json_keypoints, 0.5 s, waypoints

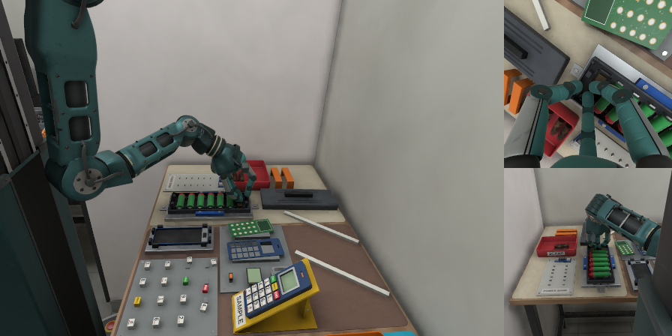R 385 131 34, 35 -2 -94, -94 5 -35, 10, tips 0 -18 152, 9 5 155, -10 5 155. Base. Camera 280 -575 496, 17 87 -46, 99 -16 5
{"arm": {"points": [343.7, 133.0, 146.6, 399.4, 129.9, 39.3, 371.2, 131.3, 28.9], "thumb": [0.0, -18.5, 152.2], "index": [9.2, 5.3, 155.1], "middle": [-9.5, 5.5, 155.0]}, "base": [0.0, 0.0, 0.000]}

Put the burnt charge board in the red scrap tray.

{"arm": {"points": [344.9, 133.4, 152.3, 395.6, 130.4, 43.1, 376.8, 131.3, 36.2], "thumb": [0.0, -18.7, 152.2], "index": [1.2, 0.3, 150.2], "middle": [0.6, -0.6, 149.1]}, "base": [0.1, 0.0, 0.000]}
